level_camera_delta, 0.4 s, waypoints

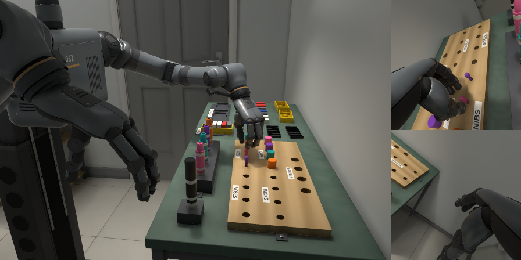R -123 199 363, 0 100 0, 99 0 -17, 96, tips 17 -13 122, 29 106 123, 6 107 125, -18 107 121. L 150 358 858, -1 100 -1, -47 0 88, 25, tips 16 -26 123, 25 -67 124, 6 -67 124, -13 -40 66. Base. Camera 412, -1 34 94, 100 3 0

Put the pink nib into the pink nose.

R500500500 L500508500500500499498t500498500i500501500m500502500r500500499 B500500500
